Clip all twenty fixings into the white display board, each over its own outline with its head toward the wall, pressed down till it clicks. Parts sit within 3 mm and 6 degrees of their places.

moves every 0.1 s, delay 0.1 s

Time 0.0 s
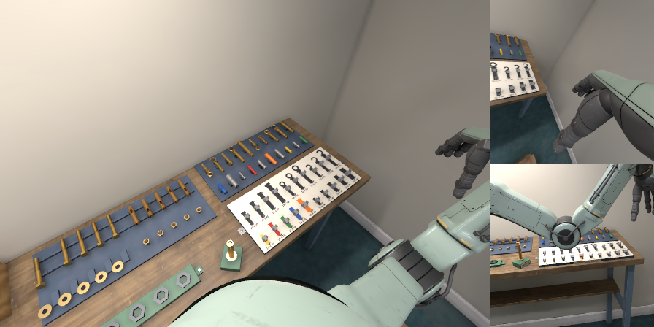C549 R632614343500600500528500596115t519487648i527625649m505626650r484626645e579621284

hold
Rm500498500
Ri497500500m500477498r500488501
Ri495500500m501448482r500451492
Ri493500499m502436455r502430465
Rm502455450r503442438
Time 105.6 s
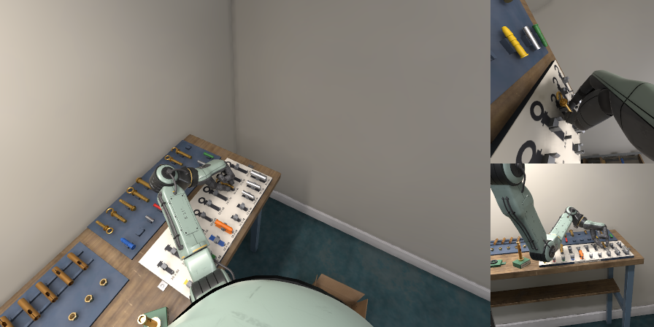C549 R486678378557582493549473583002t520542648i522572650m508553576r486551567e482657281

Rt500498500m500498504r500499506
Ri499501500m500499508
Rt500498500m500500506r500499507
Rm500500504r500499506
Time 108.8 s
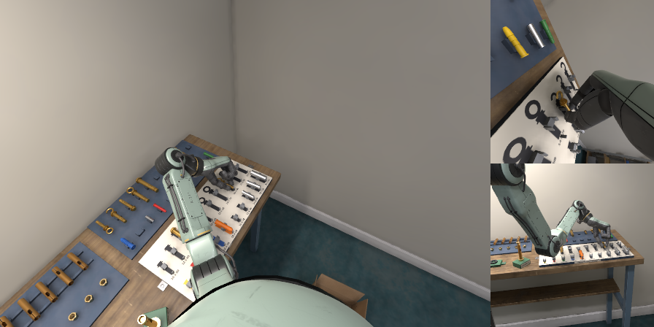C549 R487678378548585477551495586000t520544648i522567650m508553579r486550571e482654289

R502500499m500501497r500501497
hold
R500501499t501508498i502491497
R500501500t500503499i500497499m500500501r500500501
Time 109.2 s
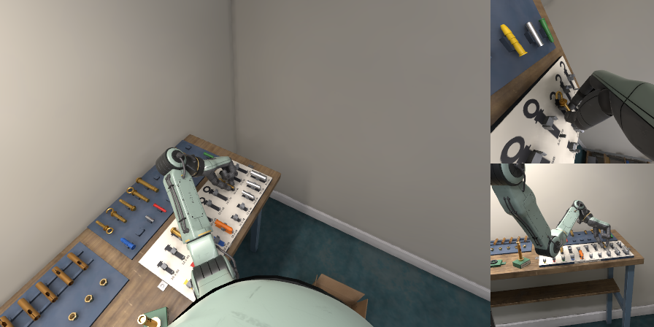C549 R487678378548585477551495586000t520544648i522567650m508554576r486551568e482654289

Rt500499500i500501500m500499502
Rr500499501
Rt500499500i500501500
hold
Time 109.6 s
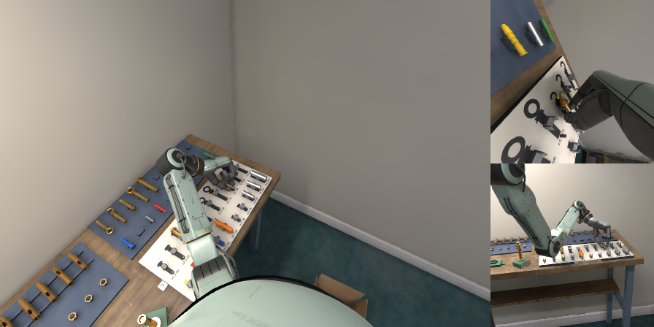C549 R487678378548585477551495586000t519542648i522569651m508553578r486550569e482654289

Rt500497500i499503500
Rt500497500
Ri499503500m500500501r500500501
Ri500503500m500500502r500499505
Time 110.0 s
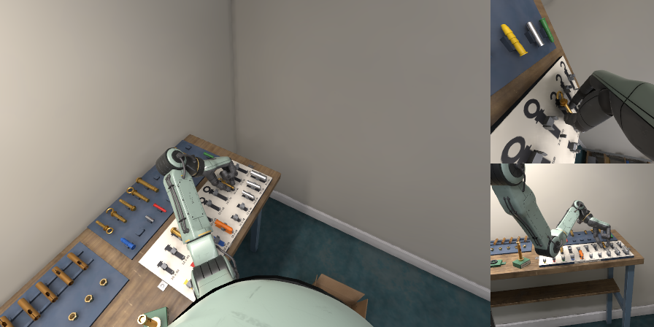C549 R487678378548585477551495586004t519539648i521572651m508553578r486550569e482654289

Rm500497505r500499507
Rm500499508r500499507
Rr500500505
Rm500502504r500500503
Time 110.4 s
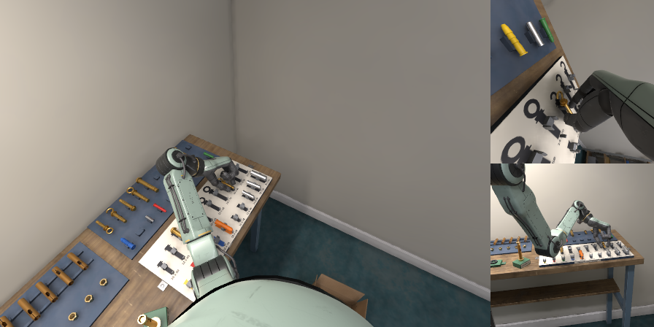C549 R487678378548585477551495586005t519539648i521574651m508551586r486548578e482654289

Rm500500503r500500502
R500498500500500501500m499500503
R500490499501500504500
R498483498502500508500m500501501
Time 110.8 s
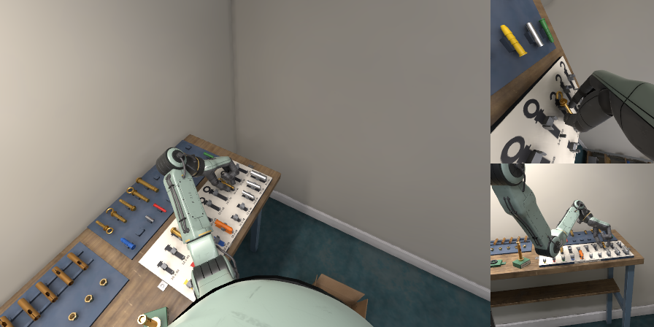C549 R487676378546586478551496586005t519539648i521574651m508552589r486548579e483654289

R490485496504500513500
R483492494504500515500
R487500496503500509500
R496505498501500503500
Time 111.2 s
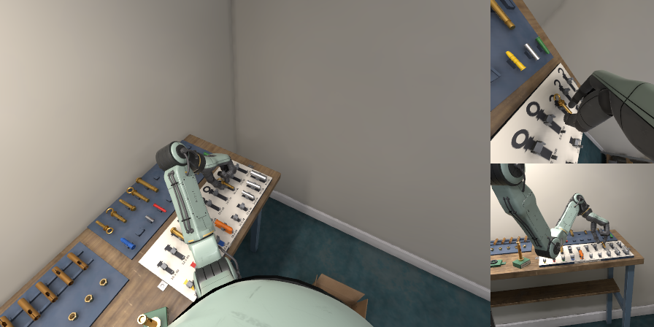C549 R481673377530594483551499586005t519539648i521574651m508553590r486548579e484655288

R501509499
R502511500
R503514499
R503517498
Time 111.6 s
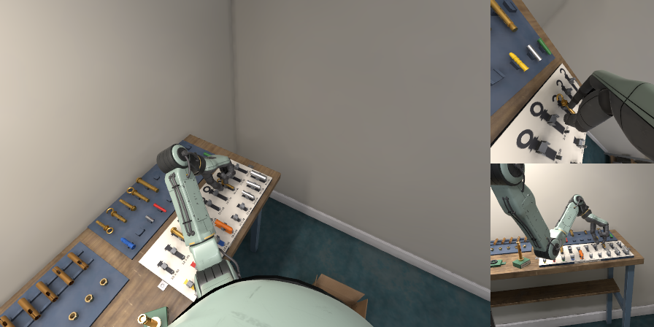C549 R481674378530594485551498586004t519539648i521572650m508553590r486548579e484656287

R503518498
Ri499504501
hold
Ri499506502
R502515498
R502502498i499507502
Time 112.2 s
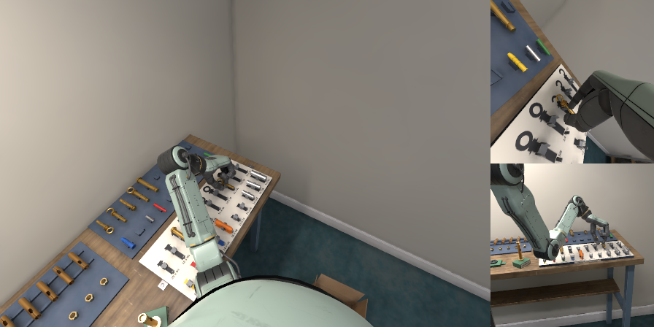C549 R481675378530594486551497586004t519539648i521571649m508553590r486548579e484656287

R501489499496499500500t500497500i498510502
R495482508497491500500i498509502
R487480517498482499500i500502500
R484487519499474498500i500497499
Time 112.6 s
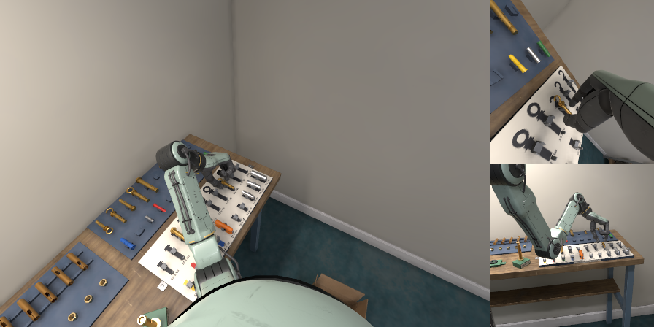C549 R480669379532594485542500591011t519536648i520581651m508553590r486548579e483654289

R484494518499468498500
R487499516500466498500t500499501
R489499513500466498500i500499500
R490500511501465498500
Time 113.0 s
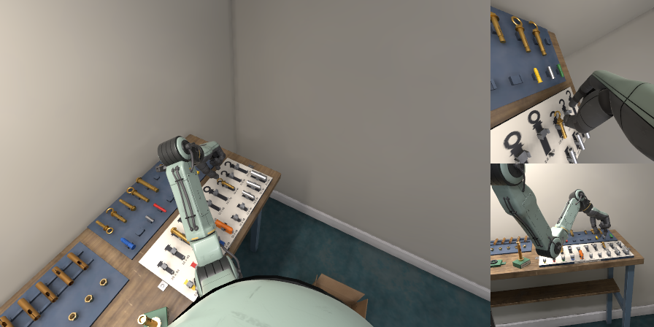C549 R474667387539592501496501600010t519535649i520577650m508553590r486548579e486655288

R491501510501465498500
R493501509501466498500
R494501508502465498500
R495502507502465498500
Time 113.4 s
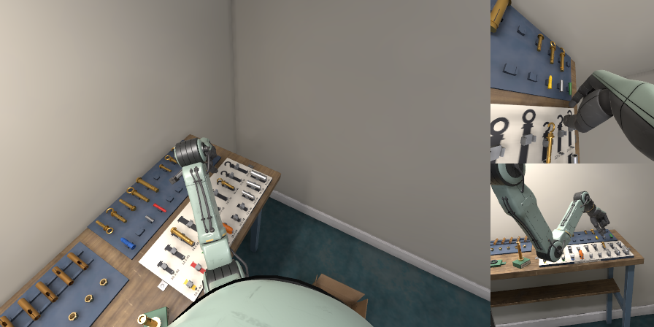C549 R470667393537590522446502584010t519535649i521577650m508553590r486548579e491657287

R495502507502466499500
R495502507502466499500
R496502508502465499500
R497502508502465499500
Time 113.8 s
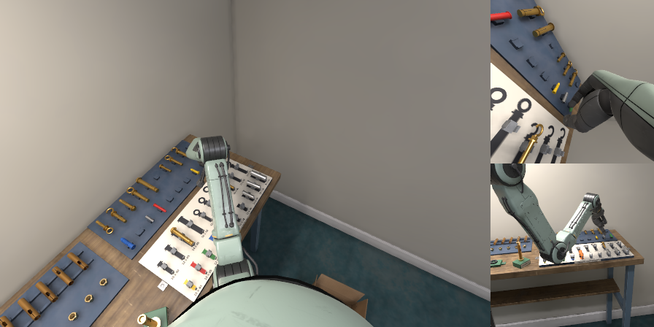C549 R467667397523588541411502546010t519535649i521577650m508553590r486548579e496655291

R498503507502465500500
R498503507502466500500
R498503507502466500500
R498503508502465501500
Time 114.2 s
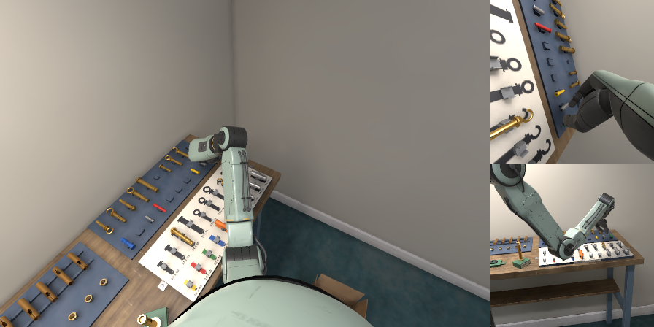C549 R464668401500586551400503495010t519535649i521577650m508553590r486548580e501649301

R499504508502466501500
R499504507502469501500
R498504507502471501500
R499503506501474501500
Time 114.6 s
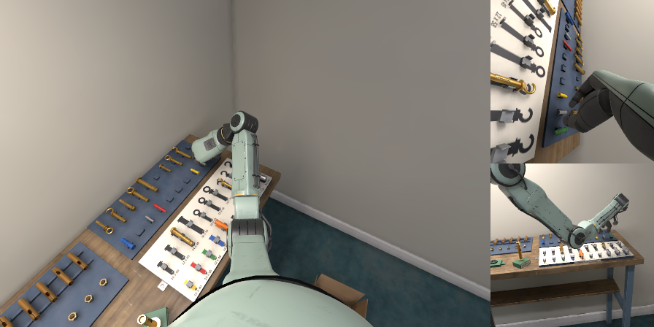C549 R462670404473584547415503447010t519535649i521577650m508553590r486548580e503637315

R499503506501478501500
R499504506501481500500
R499506504501483500500
R499507503501486500500
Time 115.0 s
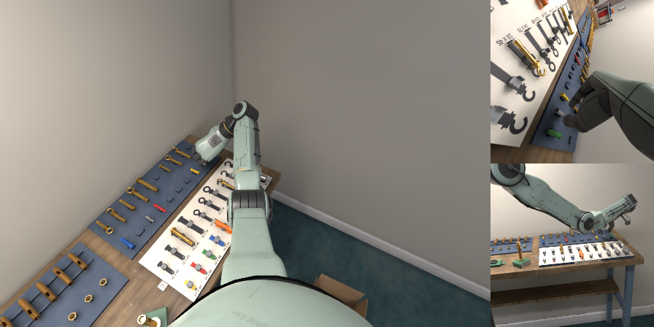C549 R461671406458583537437503422010t519535649i521577650m508553590r486548580e503623327

R500505502500492500500
R500502501
hold
hold
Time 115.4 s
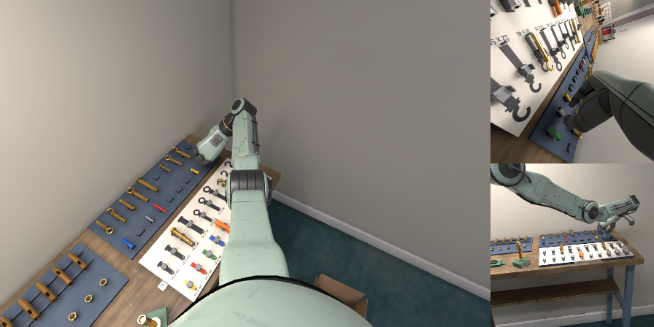C549 R461673407454583532446503416010t519535649i521577650m508553590r486548580e502618330

R500507499
R500514500501500500500
R500515500
R500512500t500503500i500497500
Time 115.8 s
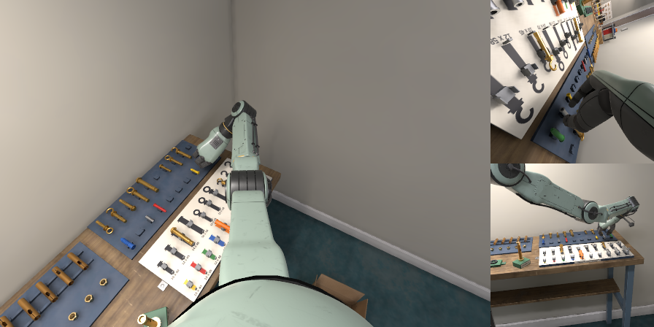C549 R461677406454582533446503416010t519535649i521577650m508553590r486548580e502618330

R501508500t501506500i501494500
R501504500t501506500i501494500
Rt500506500i501494500
Rt500505500i500499500
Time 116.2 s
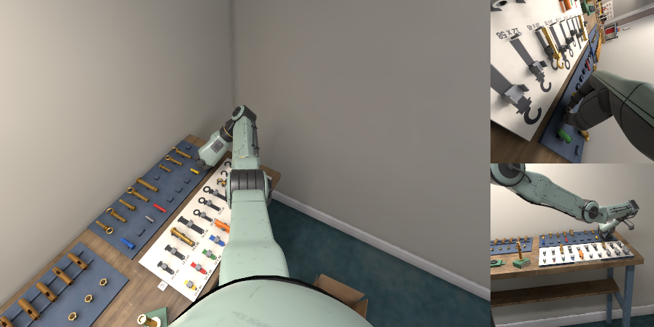C549 R461680406454582533446503416002t520541649i521572651m508553590r486548580e502618330

Rt500501499i500497499
Rt500505498i501492498m500500499r500500499
Rt501510497i502487496m500499496r500500496
Rt501513496i502486495
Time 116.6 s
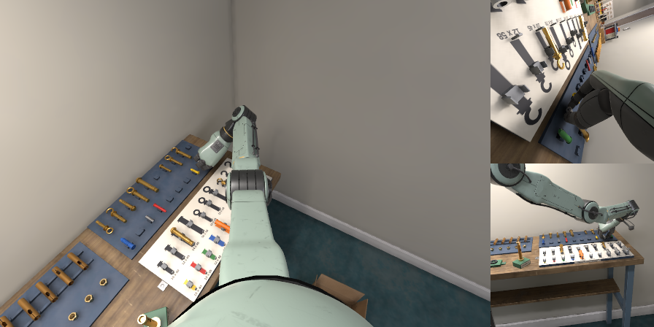C549 R461680406454582533446503416000t520543649i521570651m508553589r486548579e502618330

Rm500500496r500500496
Rt501513496i502487496m500500496r500500497
Rm500500496r500500497
R499495500m500500496r500501497e500493502
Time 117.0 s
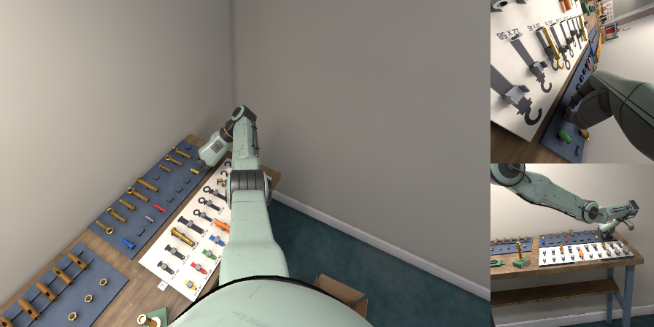C549 R461680406454582533446503416000t519544648i521569650m508552584r486549574e502618330

R499487500e499485502
R500480500t502511497i502489496m500500496r500501497e500479501
R500480499t501507498i501493497r500501497e500479501
R500483500t501505498i501494498m500501497e500482501
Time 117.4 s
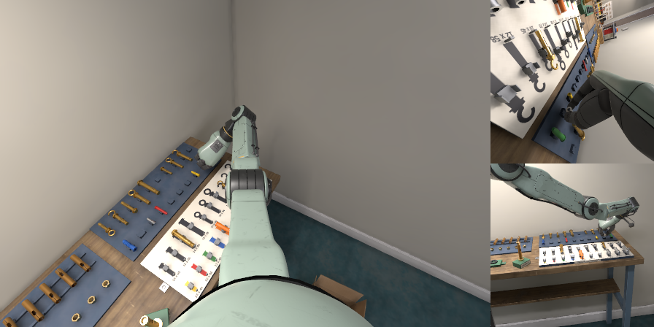C549 R461680406454582533446503416000t519543649i522569650m508552579r486550570e502616330

R500491500m500501499r500501499
Rm500501500r500501501
Rm500500501r500500501
hold
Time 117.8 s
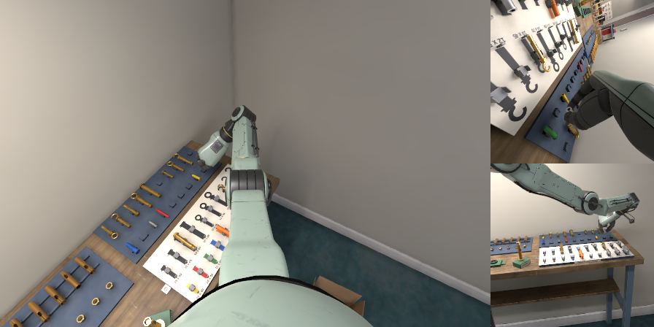C549 R461680406454582533446503416000t519543648i522569650m508553578r486551569e502618330

hold
R502496498500504500500
R503493495500508500500
R503493493500510500500t502507499i501492498
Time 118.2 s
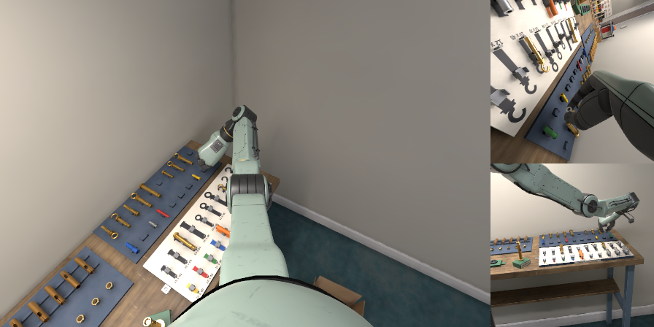C549 R462679406456582536441504420000t519543648i522569650m508553578r486551570e503624326

R504494492500512500500t502509498i501491497m500500499r500501499
R505496491500514500500t501508498i501493498
R505497491500516501500t501509497i501491497m500501499
R504496490500516501500t501508498i501492498m500501499r500500499
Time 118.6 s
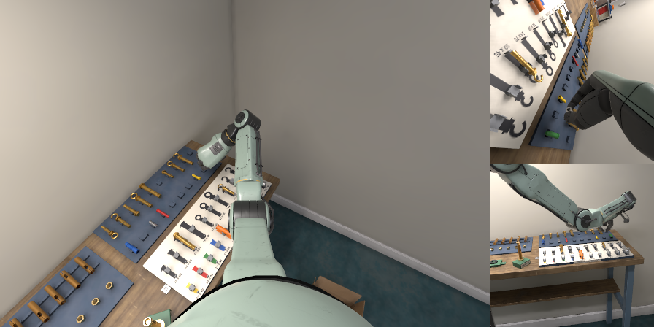C549 R464677402465583544425504434000t520543649i522569650m508553577r486552569e504637315

R505496489500518500500t501509498
R506497487500522500500t501506499i501494498
R507498486500524501500t501507498i501492497
R508497484500527501500t501509497i501491497
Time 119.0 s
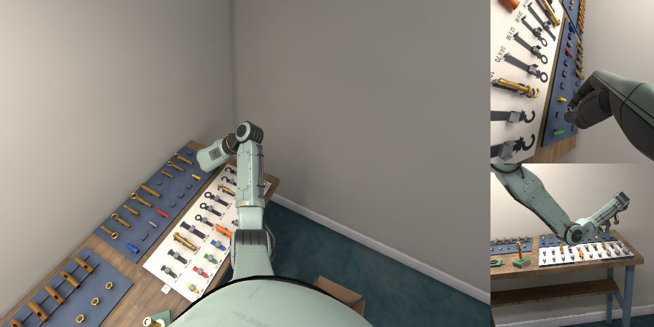C549 R467675397481583553408503461000t520543649i521569650m508554577r486551568e505649301

R509497484500530500500t501508498i501492498
R508498483500531500500t502509497i502491497m500500499
R508499483501532500500t502510497i502489496
R509499484501532500500t502512497i502488496
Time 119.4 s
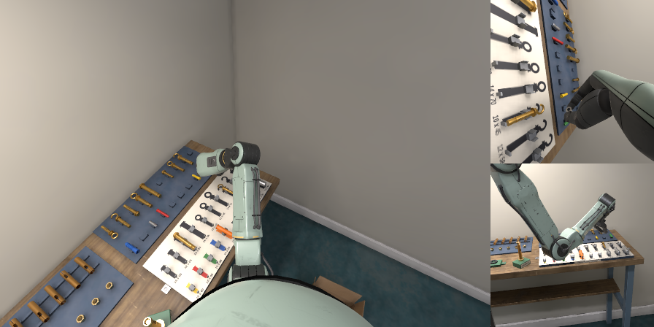C549 R472674390507583556400503508000t520543649i522569650m508554576r486551568e502660282

R509499484500532500500t502513496i502487496
R509500484500532500500
R509500485500532499500r500500499
R509500485500533499500
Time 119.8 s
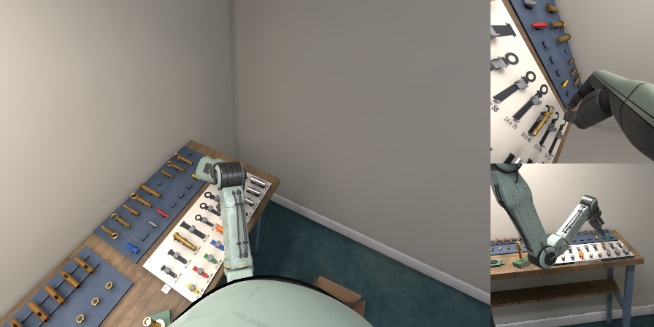C549 R478674383532583546416503554000t520544649i522569651m508554576r486551568e500664269

R509501486500533500500
R510502486500532500500
R511502486500532499500
R511503486500533499500
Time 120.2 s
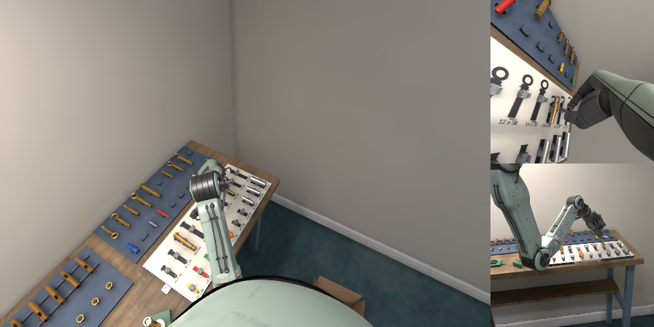C549 R483674375550583525452502588000t520544649i522569651m508554576r486551567e497665265

R510503487499533499500
R511503487499533499500
R511505487499532500500
R512506487499532500500
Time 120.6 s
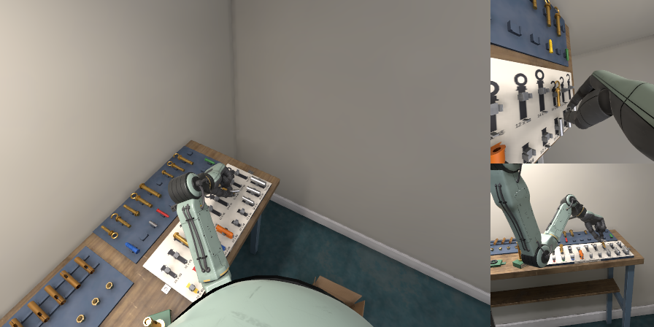C549 R489676368556583498500502600000t520544649i522569651m508554576r486551567e492663269

R513506487499532499500
R511508488499530499500
R510510489499527500500
R508511492498520500500
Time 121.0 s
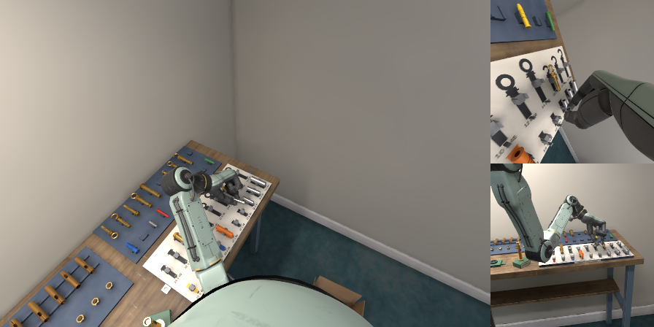C549 R494679361549583475544502590000t520544649i522569651m508554576r486551567e489661275

R505511494498513500500
R502506497t501510497i501488496
R501502499t501506498i501492497
Rt501505499i501494498m500500501r500500501
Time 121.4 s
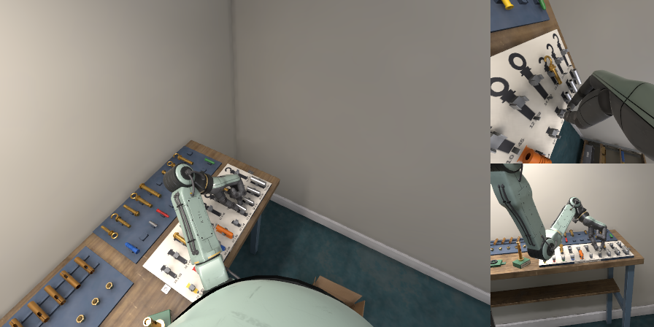C549 R495682360546583468554503584000t520543649i522569650m508554576r486551567e489660277

Ri501494498m500499502r500500502
R500501500500501500500
hold
hold
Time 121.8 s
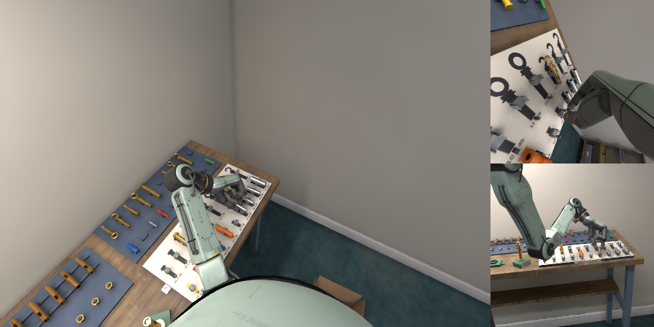C549 R495682360546583467555503584000t520542649i522569650m508553578r486551569e488660277

R500506501499499499500
R500512501499499498500t501505499i501495499m500500501
R500512500499499498500t500502500i500498500
R500509500t500501500i500499500m500500499
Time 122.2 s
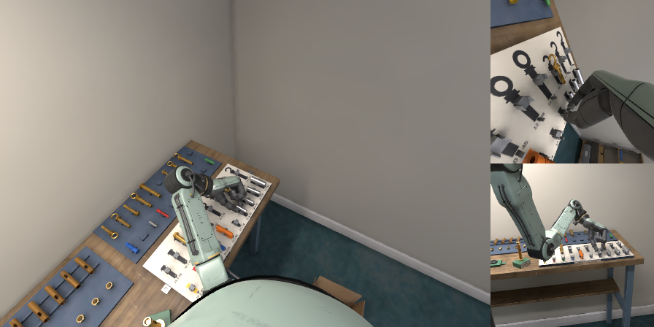C549 R495686360548581467554503584000t520542649i522569651m508553578r486551569e489660276

R500505500m500500499
R501502499
R501501499t500501499i500499499
Rt500499499i500501499
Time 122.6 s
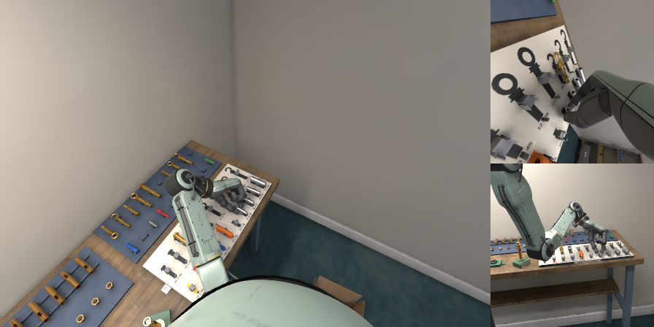C549 R495688360548581467553503584001t520541649i521570651m509553577r486551569e489661276

Rt500495499i499505499
Rt500494499i499506499m500499505r500498504
Rt500496500m500500505r500499506
Rt500499500i500501500m500500504r500499507
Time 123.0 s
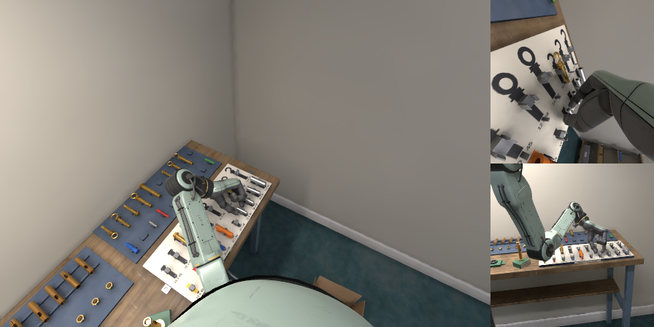C549 R495688360548581467553503585009t520536648i521575649m509552581r487550573e489661276

Rm500498505r500499506
Rt500501500m499498505
Rr500499503
Rm500501502
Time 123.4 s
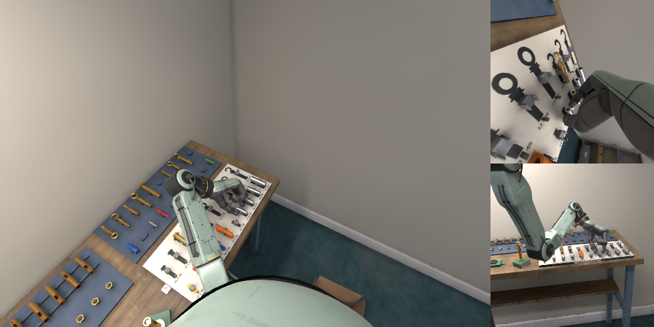C549 R495688360548581467553503585007t520537648i521575650m508551587r487549579e489661276

R500498500501500501500m500501502
R501489499503499504500m500501502
R502482496506499508500m500501502
R504485486510499513500
R506492477512498516500
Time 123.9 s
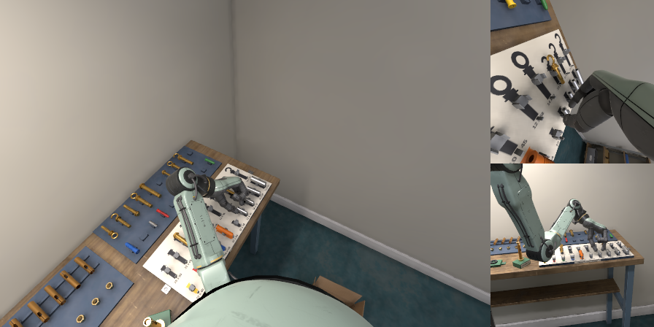C549 R495683358541587474552501585007t520537648i521575650m508552589r487548580e492663270

R504499482508498511500
R502504493
R500509500
R501512501
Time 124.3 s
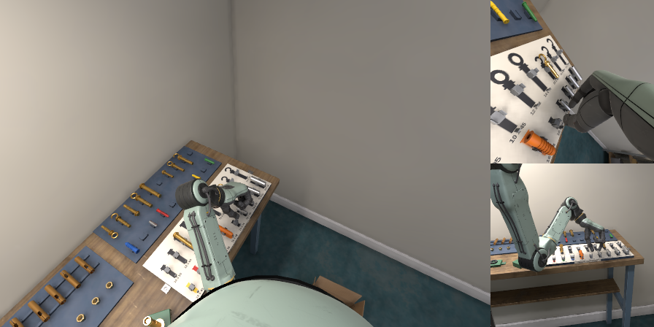C549 R496683353529594483550500586008t520537648i521575650m508552589r487548580e496665263

R502512500
R502515499i500502501
R502516498i499503502
hold
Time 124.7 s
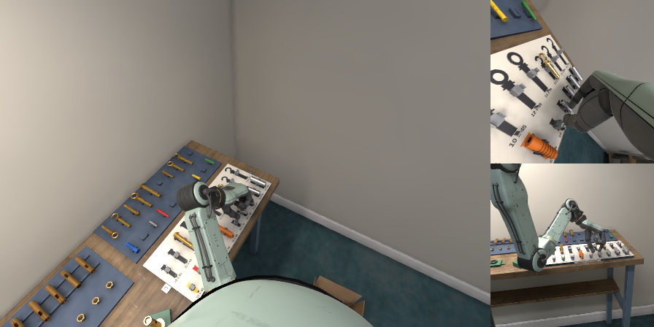C549 R497684355530594485550497586006t520537648i521572648m508552589r487548580e496665263

Ri499505503
Ri499506502
R501515498i499507502
R501504498i499508502
